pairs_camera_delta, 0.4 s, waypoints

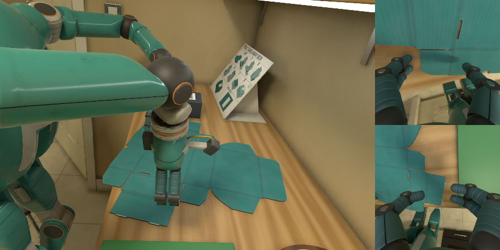R -32 118 507, -3 75 66, -6 65 -75, 45, tips 0 -32 130, 12 31 131, -12 31 131. L -131 -7 939, -18 93 32, -16 30 -94, 100, tips 0 59 146, 12 -57 146, -12 -58 147. Base. Camera 466, 11 -88 -46

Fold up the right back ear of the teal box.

R: position x=+0 y=+1 z=+0 grip=+1 thumb thumb_x=+0 thumb_y=+0 thumb_z=+0 index index_x=+0 index_y=+0 index_z=+0 middle middle_x=+0 middle_y=+0 middle_z=+0 | L: position x=-2 y=+7 z=-10 rotation rx=-0.1 ry=-0.3 rz=+0.1 grip=+1 thumb thumb_x=+0 thumb_y=+1 thumb_z=+0 index index_x=+0 index_y=-2 index_z=+0 middle middle_x=+0 middle_y=-1 middle_z=+0 | base forward=+0 left=+1 turn_left=+0.0
